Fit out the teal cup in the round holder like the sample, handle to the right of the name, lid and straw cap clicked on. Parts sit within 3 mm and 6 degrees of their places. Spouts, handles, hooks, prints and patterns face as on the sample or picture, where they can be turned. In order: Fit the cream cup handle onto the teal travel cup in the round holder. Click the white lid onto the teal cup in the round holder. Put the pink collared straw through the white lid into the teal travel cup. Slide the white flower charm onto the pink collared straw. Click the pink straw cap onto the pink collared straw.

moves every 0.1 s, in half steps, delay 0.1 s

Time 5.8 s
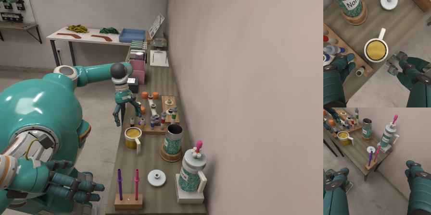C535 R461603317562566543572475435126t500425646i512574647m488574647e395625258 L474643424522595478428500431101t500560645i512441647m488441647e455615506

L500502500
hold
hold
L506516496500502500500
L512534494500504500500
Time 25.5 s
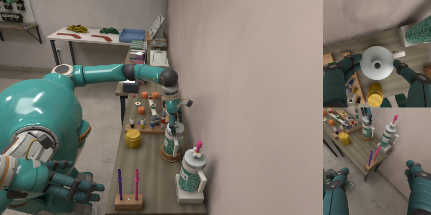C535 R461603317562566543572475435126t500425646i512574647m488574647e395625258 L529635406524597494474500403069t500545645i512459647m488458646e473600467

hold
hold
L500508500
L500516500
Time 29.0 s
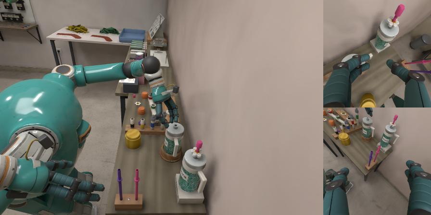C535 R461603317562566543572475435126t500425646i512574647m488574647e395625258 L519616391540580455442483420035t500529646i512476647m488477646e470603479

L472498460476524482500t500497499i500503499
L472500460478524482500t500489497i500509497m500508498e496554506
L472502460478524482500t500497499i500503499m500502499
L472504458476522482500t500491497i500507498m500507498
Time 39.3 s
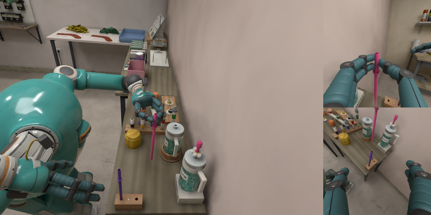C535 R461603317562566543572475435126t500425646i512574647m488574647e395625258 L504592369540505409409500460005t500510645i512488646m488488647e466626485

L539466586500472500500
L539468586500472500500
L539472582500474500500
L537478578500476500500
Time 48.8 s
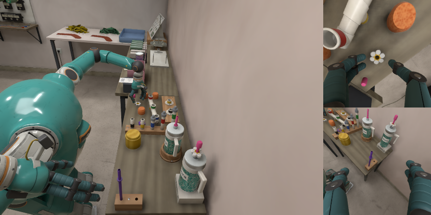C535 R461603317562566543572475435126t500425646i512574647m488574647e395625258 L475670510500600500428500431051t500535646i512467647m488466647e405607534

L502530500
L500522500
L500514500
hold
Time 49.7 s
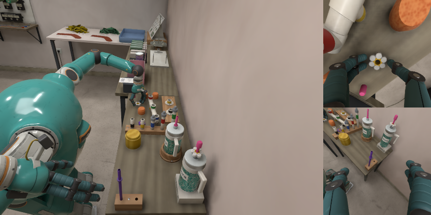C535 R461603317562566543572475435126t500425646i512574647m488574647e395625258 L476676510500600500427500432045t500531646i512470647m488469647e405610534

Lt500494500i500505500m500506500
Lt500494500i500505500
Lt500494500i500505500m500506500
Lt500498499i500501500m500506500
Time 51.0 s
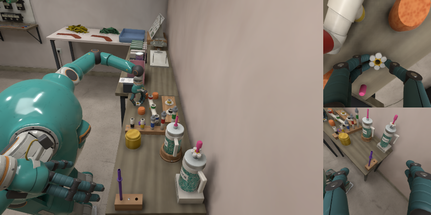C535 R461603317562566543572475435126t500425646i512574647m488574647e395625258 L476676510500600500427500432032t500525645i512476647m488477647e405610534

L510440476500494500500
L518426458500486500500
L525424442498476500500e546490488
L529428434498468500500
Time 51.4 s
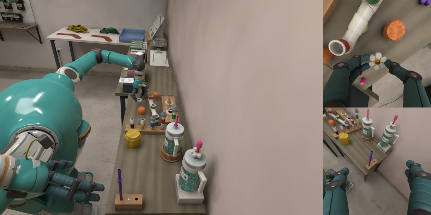C535 R461603317562566543572475435126t500425646i512574647m488574647e395625258 L479662504500600500432500427032t500525645i512476647m488476647e408608533

L531430428500464500500
L531434426500464502500
L533436424500464502500e576482467
L533440422500464500500e566454465
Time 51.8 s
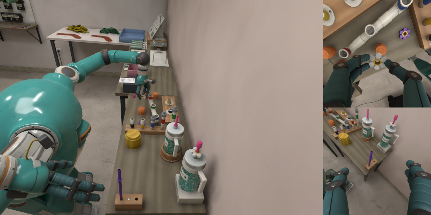C535 R461603317562566543572475435126t500425646i512574647m488574647e395625258 L486647488500600500454500411032t500525645i512476647m488476647e423607529

L533442422500464500500e562448461
L535442420498464500500e565450453
L537446418498464500500e557446451
L537448418500464500500e557446443
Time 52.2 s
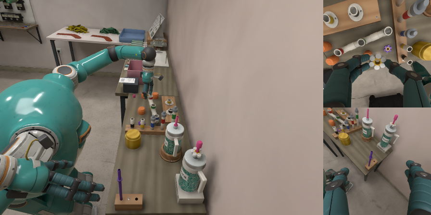C535 R461603317562566543572475435126t500425646i512574647m488574647e395625258 L493634471500600500480500402032t500525645i512476647m488476647e438597520

L537450416500464500500e555446437
Re498500500 L537454416500464500500e549448433
L537456414500464498500e549458427
L537460412500464500500e547464420
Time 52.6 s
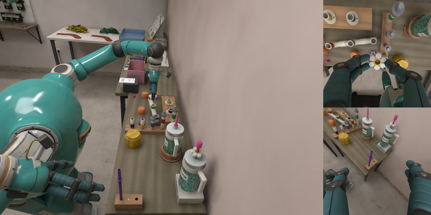C535 R461603317562566543572475435126t500425646i512574647m488574647e395624258 L502624452500600501507501400032t500525645i512476647m488476647e450584506

L539460412498464500500e535454418
L539464410498464498500e533456410
L539470410500464498500
L539474408500464500500
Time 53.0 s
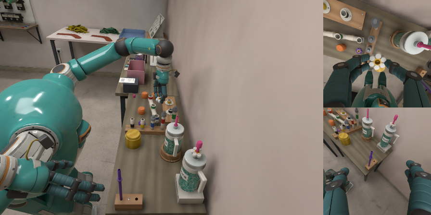C535 R461603317562566543572475435126t500425646i512574647m488574647e395624258 L511615433500600501534501406032t500525645i512476647m488476647e459575487

L541482410500466500500
L539490412500468498500
L535496422500476498500
L529500438500486498500
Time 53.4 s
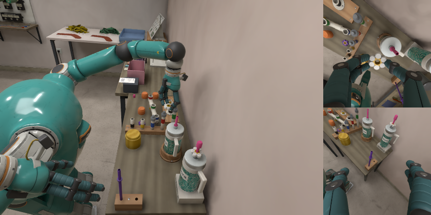C535 R461603317562566543572475435126t500425646i512574647m488574647e395624258 L519612413499600501557502418032t500525645i512476647m488476647e466573464

L520504456500492498500
L514506470
L510504480
L506502486
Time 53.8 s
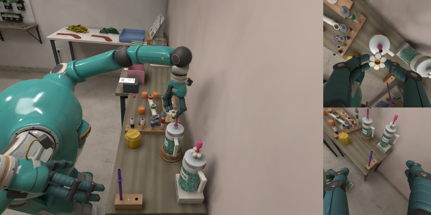C535 R461603317562566543572475435126t500425646i512574647m488574647e395624258 L523613404499600501561501421032t500525645i512476647m488476647e467574449

L502502492
hold
hold
hold
hold
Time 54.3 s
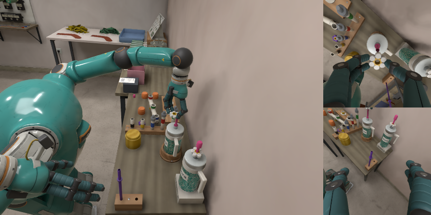C535 R461603317562566543572475435126t500425646i512574647m488574647e395625258 L524613402500600501561501421032t500525645i512476647m488476647e467575446

L510502508
L520504516
L522510518
L518512514
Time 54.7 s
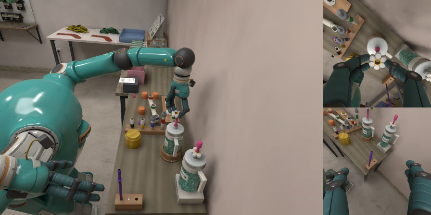C535 R461603317562566543572475435126t500425646i512574647m488574647e395625258 L527614405500600501561501421032t500525645i512476647m488476647e467575445

L510512508
L504512502
L502510502
L500508500
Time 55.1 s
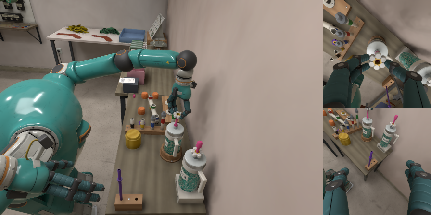C535 R461603317562566543572475435126t500425646i512574647m488574647e395625258 L529617406500600501561501421032t500525645i512476647m488476647e468577445

L500508500
hold
hold
L500496498
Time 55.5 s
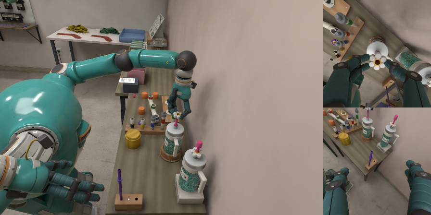C535 R461603317562566543572475435126t500425646i512574647m488574647e395625258 L529617406500600501561501421032t500525645i512476647m488477646e468577445

L498488498
L490484492
L482486486
L482490486
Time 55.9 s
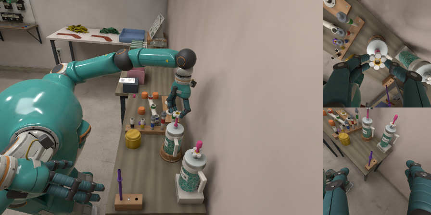C535 R461603317562566543572475435126t500425646i512574647m488574647e395625258 L527614405500600501561501421032t500525645i512476647m488476647e468576445

L484494488
L488496490
L494498494
hold
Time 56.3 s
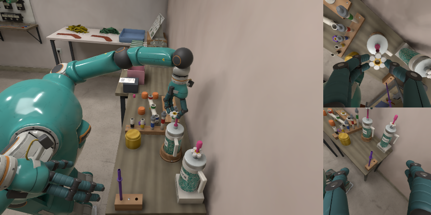C535 R461603317562566543572475435126t500425646i512574647m488574647e395625258 L524613403500600501561501421032t500525645i512476647m488476647e467575446

hold
Lt500488497i500511497m500509497
hold
hold
L510504508
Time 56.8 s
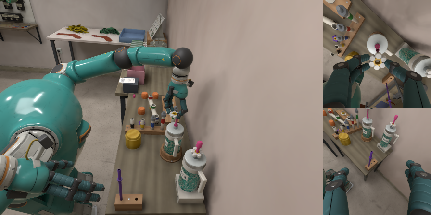C535 R461603317562566543572475435126t500425646i512574647m488574647e395625258 L524613403500600501561501421032t500525646i512476647m488477646e467575446

L518506516
L520510518
L518512514
L510512506
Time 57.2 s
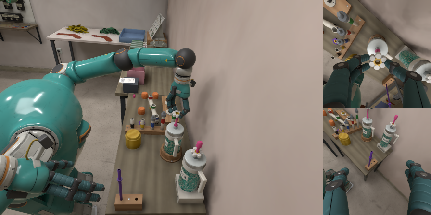C535 R461603317562566543572475435126t500425646i512574647m488574647e395625258 L528615406500600501561501421032t500525646i512476647m488477646e467576445

L502512502
L500512500
L500510500
hold
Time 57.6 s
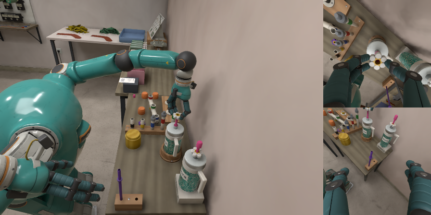C535 R461603317562566543572475435126t500425646i512574647m488574647e395625258 L528617406500600501561501421032t500525646i512476647m488477646e468577446

hold
hold
L500516500
L500532500
L502542502
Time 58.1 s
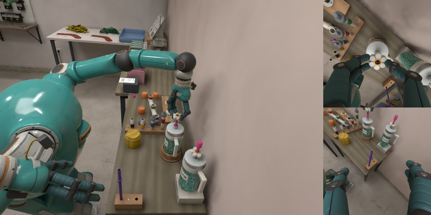C535 R461603317562566543572475435126t500425646i512574647m488574647e395625258 L528619406500600501561501421032t500525646i512476647m488477646e468578447

L502540502
L500532502
L500522500
L500510500
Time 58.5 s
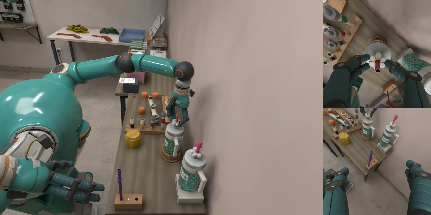C535 R461603317562566543572475435126t500425646i512574647m488574647e395625258 L528627406500600501561501421032t500525646i512476647m488477646e470582451

Lt500489497i500509497m500507498
Lt500491497i500508497m500506498
Lt500491498i500507498m500505499
Lt500493499i500506499m500504499
L500502502t500498500i500502500m500501500
Lt500501500i500499500m500499500
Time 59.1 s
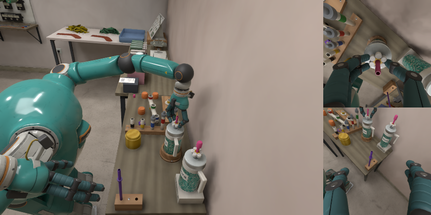C535 R461603317562566543572475435126t500425646i512574647m488574647e395625258 L528628406500600501561501421033t500526646i512476646m488477646e470582451

Lt500502500i500498500m500498500
Lt500503500i500497500m500497500
Lt500504500i500496500m500496500
Lt500505499i500495500m500494500
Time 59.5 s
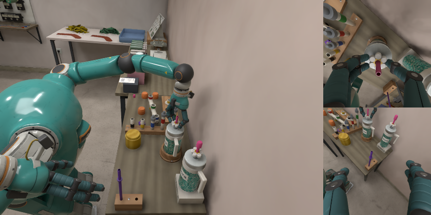C535 R461603317562566543572475435126t500425646i512574647m488574647e395625258 L528629406500600501561501421037t500529646i512474647m488475646e470582452

Lt500503499i500496500
Li500497500
Lt500495500i500505500m500504500
L500500498498500500500i500505500
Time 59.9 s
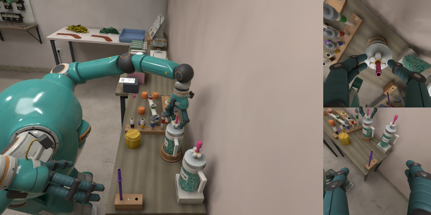C535 R461603317562566543572475435126t500425646i512574647m488574647e395625258 L528629406500600501561501421046t500533645i512469647m488469646e470582452

L498500498t500495500i500505500
Lt500495500i500505500m500505500
Lt500495500i500505500m500505500
Lt500500499i500501500
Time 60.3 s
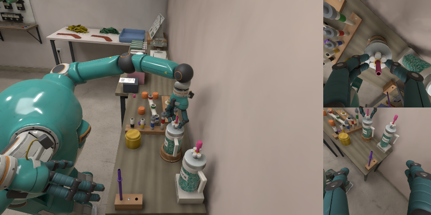C535 R461603317562566543572475435126t500425646i512574647m488574647e395625258 L528629406500600500561500421036t500527646i512475647m488474646e470582452

Lt500498499i500501499m500501500
Lt500494498i500504498m500502499
Lt500490497i500507498m500505498
Lt500489497i500508498m500507498
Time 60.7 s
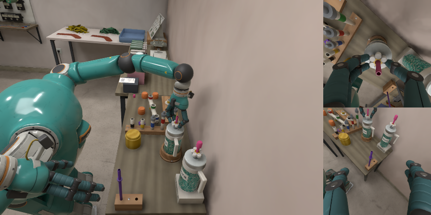C535 R461603317562566543572475435126t500425646i512574647m488574647e395625258 L528629406500600500561500421034t500527645i512475646m488476647e470582452

hold
hold
L500500500500502500500
L500500500500506500500
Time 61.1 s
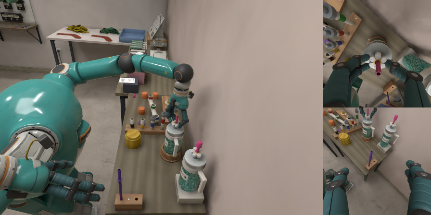C535 R461603317562566543572475435126t500425646i512574647m488574647e395625258 L528629406500600500561500421032t500526645i512476646m488477646e470582452

L500500500500506500500
L500502500500506500500
hold
Lt500493499i500506499m500505499
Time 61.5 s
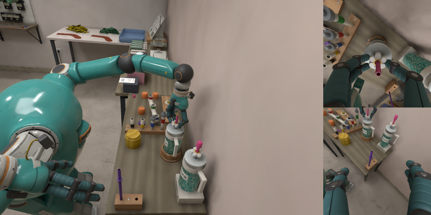C535 R461603317562566543572475435126t500425646i512574647m488574647e395625258 L528629406500600500557500418032t500526645i512476646m488477646e470583452

L500502500t500498500i500502500m500502500
Lt500501500i500499500m500499500
Lt500502500i500498500m500498500
Lt500503500i500497500m500496500
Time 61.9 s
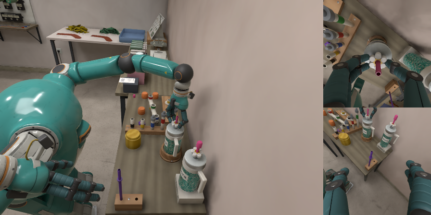C535 R461603317562566543572475435126t500425646i512574647m488574647e395625258 L528629406500600500557500418035t500527645i512475646m488476646e470583452

Lt500504500i500496500m500495500
Lt500504500i500495500m500495500
L500500500m500496500
hold
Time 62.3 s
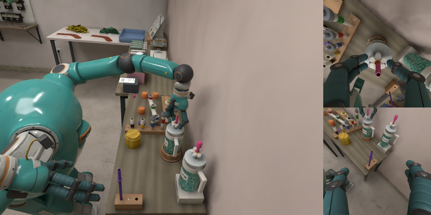C535 R461603317562566543572475435126t500425646i512574647m488574647e395625258 L528629406500600500557500418044t500531645i512470647m488471646e470583452

L500498500t500501500
L500482500
L500462500t500496500i500504500m500504500
L498442500t500495500i500505500m500505500
L496428506i500505500
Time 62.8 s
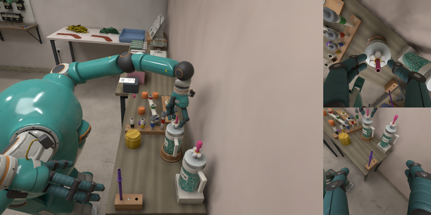C535 R461603317562566543572475435126t500425646i512574647m488574647e395625258 L528625406500600500557500418045t500532645i512470647m488470646e470581451

L488422520500498500500t500495500i500505500m500505500
L480426538500496498500t500498500i500502500m500502500
L471450562502494498500t500494499i500504499m500504499
L463476580502492498500t500498500i500501500m500501500
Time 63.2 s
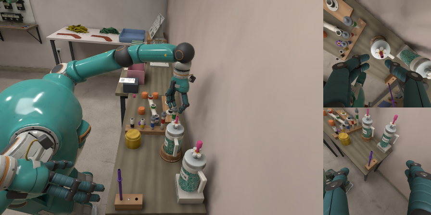C535 R461603317562566543572475435126t500425646i512574647m488574647e395625258 L526609410501600500558500419033t500526645i512475646m488475646e467573451

L457500590502492500500t500495499i500504499m500504499
L455518590502490500500t500501501i500500501m500500501e471496616
L457532588502490500500
L457538586502492498500
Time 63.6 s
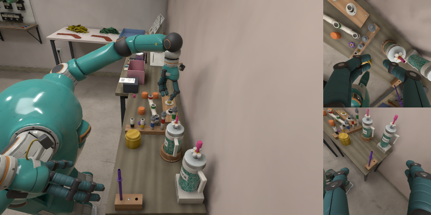C535 R461603317562566543572475435126t500425646i512574647m488574647e395625259 L517608429502600502564500423027t500522645i512478646m488478646e462570476

L457544586502492498500
L459544584504492500500t500501500
L459548584504490500500
L459550582502490498500
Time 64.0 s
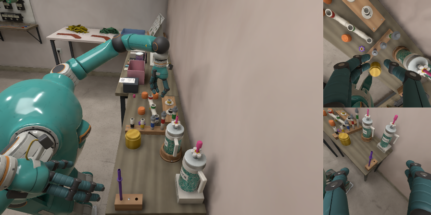C535 R461603317562566543572475435126t500425646i512574647m488574647e395625259 L507617448504600505569501427031t500524646i512477647m488476647e452574497

L461550582502492498500
L461552580502492498500
L461554580504490498500e439518557
L461552580504490500500e439516549
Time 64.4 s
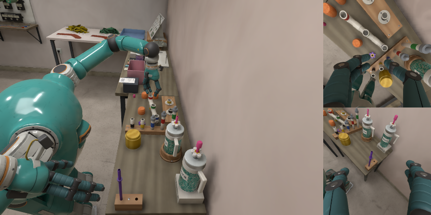C535 R461603317562566543572475435126t500425646i512574647m488574647e395625259 L498628466506600507573500432031t500525646i512477647m488476647e440580513

L461552580502492498500e433522549
L461554580502492498500e430520545
L461552582504490498500
L461554582504490498500
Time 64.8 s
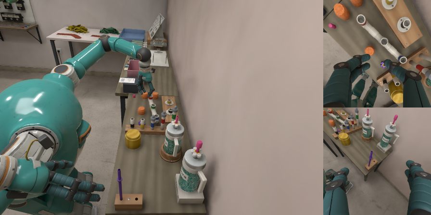C535 R461603317562566543572475435126t500425646i512574647m488574647e395625258 L489640484507599509578500437031t500525646i512477647m488476647e425584524

L461554580502492498500
L461552582502492498500
L461550582504492498500
L461550582504490498500
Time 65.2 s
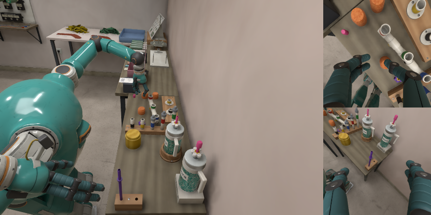C535 R461603317562566543572475435126t500425646i512574647m488574647e395625258 L480652502507599511582500443031t500525646i512477647m488476647e409588530

L461548582502490498500
L461544580502492498500
L467534570502496498500
L473526556502498498500
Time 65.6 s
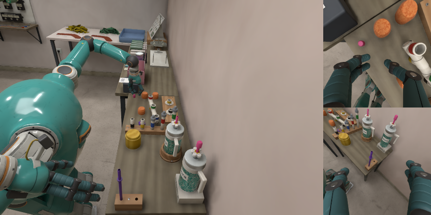C535 R461603317562566543572475435126t500425646i512574647m488574647e395625258 L471662520508599514586500449031t500525646i512477647m488476647e396589532

L480518542
L486512528
L492508520
L494504514
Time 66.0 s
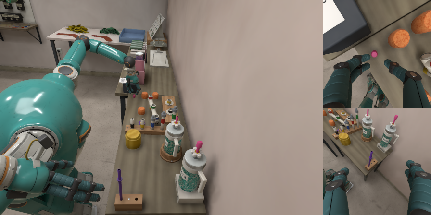C535 R461603317562566543572475435126t500425646i512574647m488574647e395625258 L466667529509599514586500449031t500525646i512477647m488476647e390589532

L496502508
hold
hold
hold
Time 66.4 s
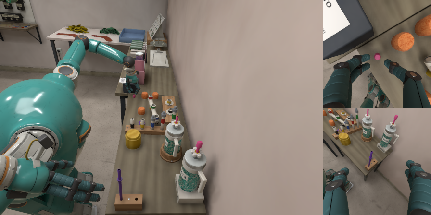C535 R461603317562566543572475435126t500425646i512574647m488574647e395625258 L465667531509599514586500449031t500525646i512477647m488476647e389589532

L502516500502498500500
L504530504
L504534504
L504528506
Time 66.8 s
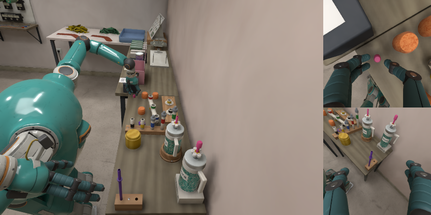C535 R461603317562566543572475435126t500425646i512574647m488574647e395625258 L466671532508598515587500450031t500525646i512477647m488476647e390590532

L502522504
L502514502
L500506500
L500502500
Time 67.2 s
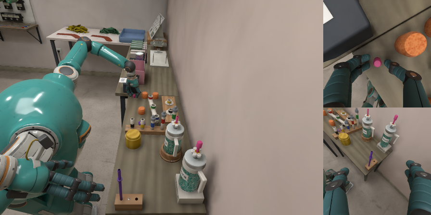C535 R461603317562566543572475435126t500425646i512574647m488574647e395625258 L466676532508598515587500450031t500525646i512477647m488476647e392591532

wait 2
Lt500494500i500506500m500505500
L502500498
Lt500494500i500506500m500505500
L502500500t500494500i500506500m500505500
Lt500494500i500506500m500505500
